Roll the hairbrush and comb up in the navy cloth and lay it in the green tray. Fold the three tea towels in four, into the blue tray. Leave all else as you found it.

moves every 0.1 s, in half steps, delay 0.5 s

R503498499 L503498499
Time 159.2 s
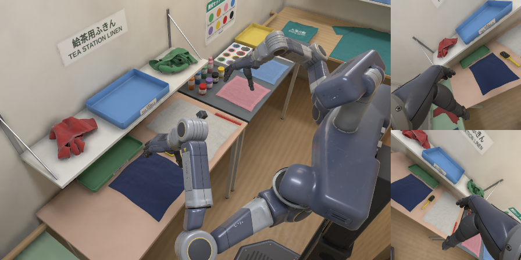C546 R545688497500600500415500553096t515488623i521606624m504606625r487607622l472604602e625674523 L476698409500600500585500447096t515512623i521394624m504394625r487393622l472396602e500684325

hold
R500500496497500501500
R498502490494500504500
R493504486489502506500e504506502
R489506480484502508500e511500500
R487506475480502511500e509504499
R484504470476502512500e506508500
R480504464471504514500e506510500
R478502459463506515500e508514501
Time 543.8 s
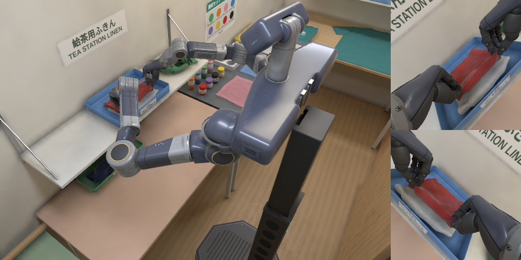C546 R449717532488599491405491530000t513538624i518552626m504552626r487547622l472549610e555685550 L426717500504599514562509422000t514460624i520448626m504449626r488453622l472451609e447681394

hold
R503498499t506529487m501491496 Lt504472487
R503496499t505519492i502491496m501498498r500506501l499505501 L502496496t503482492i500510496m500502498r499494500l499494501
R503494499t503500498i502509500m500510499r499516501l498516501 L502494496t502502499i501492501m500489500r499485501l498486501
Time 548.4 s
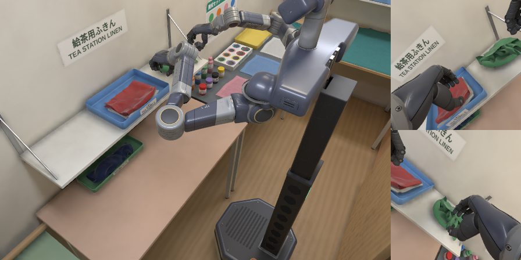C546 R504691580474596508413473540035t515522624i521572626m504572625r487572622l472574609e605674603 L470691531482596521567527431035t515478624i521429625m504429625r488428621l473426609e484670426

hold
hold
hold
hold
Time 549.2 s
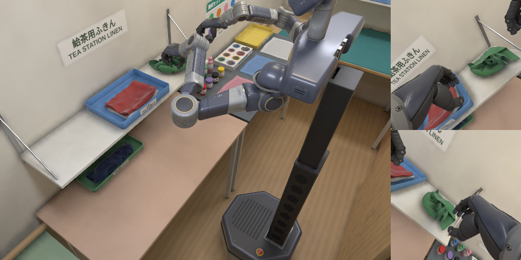C546 R512691589475596509412473540035t515522624i521572626m504572625r487572622l472574609e614674613 L477691540483596521567527431035t515478624i521429625m504429625r488428621l473426609e492670436

hold
R514498503 L507500509
R531500513502498501500 L515502526498498499500
R548502524501494503500 L523504544495498496500
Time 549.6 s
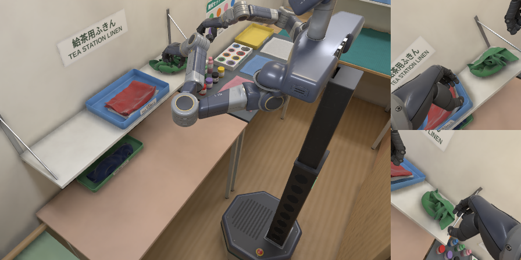C546 R513692591475596508413473541035t515522624i521572626m504572625r487572622l472574609e614674613 L478691542482596521567527431035t515478624i521429625m504429625r488428621l473426609e492670436

R561504531501492503500 L528506559493498495500
R565504531504494502500e574518498 L530508564493498497500e491482579
R564504529504494502500e578516493 L528508563494496498500e498482577
R561504525502492501500e576520488 L525510560495496496500e503488577
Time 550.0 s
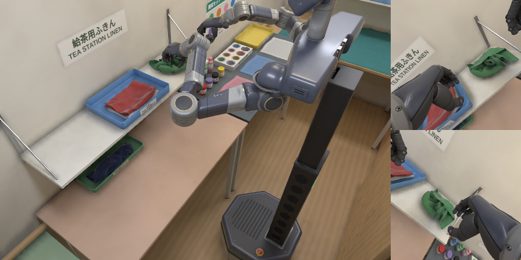C546 R516692592474596509412473539035t515522624i521572626m504572625r487572622l472574609e617675613 L479692544483597520568526432035t515478624i521429625m504429625r488428621l473426609e491670440

R558504522502492501500e570524483 L523510559495498496500
R555506518504494502500e567524480 L521510559495498496500
R555506518503492503500e567522474 L521510560495496496500
R553506518501492503500e562524471 L520512562495496496500
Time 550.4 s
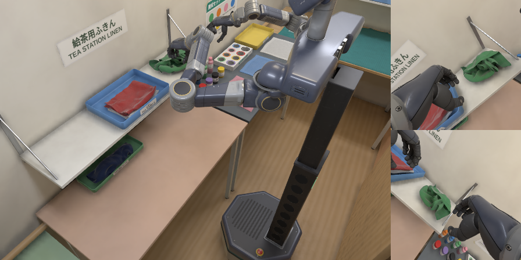C546 R528693599472596510411471535035t515522624i521572626m504572625r487572622l472574609e634680613 L485694557486598515570521432035t515478624i521429625m504429625r488428621l473426609e490666456

R552508515499492502500 L520512562496496494500
R549508514500492500500 L520512562496496494500
R547510513502490501500 L518512561495498496500
R546510510501490503500 L514514560495498496500
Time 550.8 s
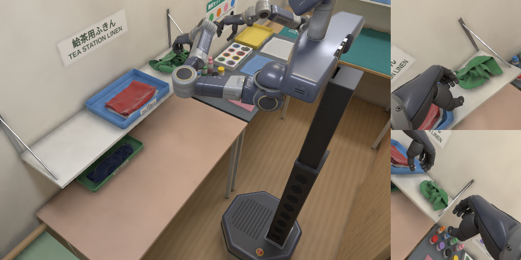C546 R541694604470595510410468529035t515522624i521572626m504572625r487572622l472574609e650685608 L490697571489599510572515433035t515478624i521429625m504429625r488428621l473426609e492664473

R544512509499492502500 L512518559496496494500
R544512509499490502500 L513522557496496494500
R542514509502490501500 L512528555498498495500e545502560
R534512506500492500500 L508534544497500497500
